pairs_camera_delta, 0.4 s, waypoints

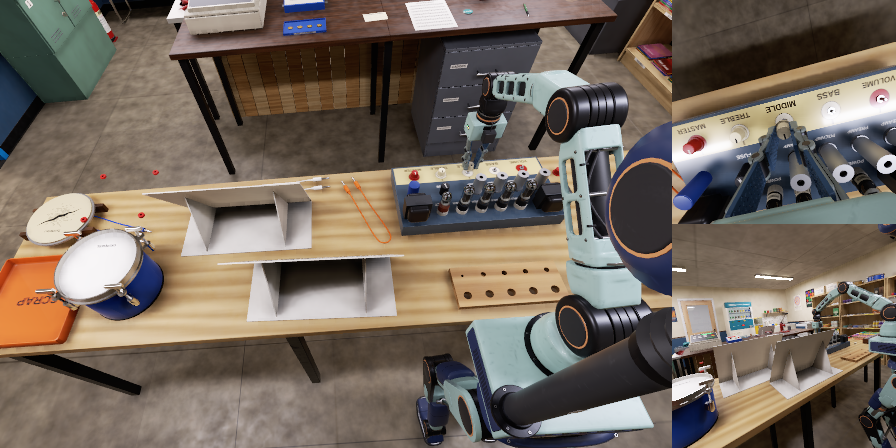R 439 -199 1130, 6 57 82, 100 -9 -1, 21. Base. Camera 945, -6 -57 -82

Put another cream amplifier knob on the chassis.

position x=+4 y=+1 z=+6 rotation rx=+0.4 ry=+0.2 rz=+0.1 grip=-8 | base forward=+0 left=+0 turn_left=+0.0
